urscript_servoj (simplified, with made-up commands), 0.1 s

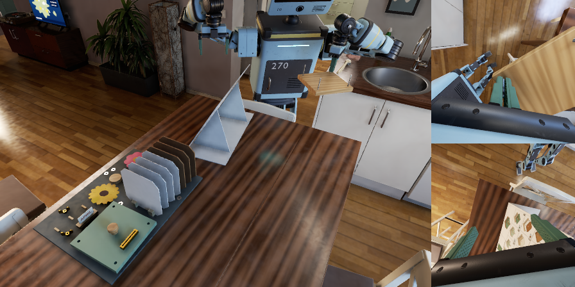R joints 22 113 22 110 -54 111 -151, 269 -438 294, 0 0 -100, 0 100 0, 110. L joints 109 32 -63 114 111 -114 -38, 338 130 218, 0 -1 -100, 80 -61 0, 5. Torso joints 508. Base. Camera 1567 -520 780, -78 5 -63, 7 100 0
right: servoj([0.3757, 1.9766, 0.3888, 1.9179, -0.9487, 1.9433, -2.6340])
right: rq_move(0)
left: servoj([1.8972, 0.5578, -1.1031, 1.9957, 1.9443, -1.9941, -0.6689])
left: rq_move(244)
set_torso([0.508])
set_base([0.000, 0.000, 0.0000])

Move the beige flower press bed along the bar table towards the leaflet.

right: servoj([0.3801, 1.9733, 0.3872, 1.9202, -0.9494, 1.9464, -2.6327])
left: servoj([1.9997, 0.5623, -1.1599, 2.0325, 2.0203, -1.9216, -0.6210])
left: rq_move(255)
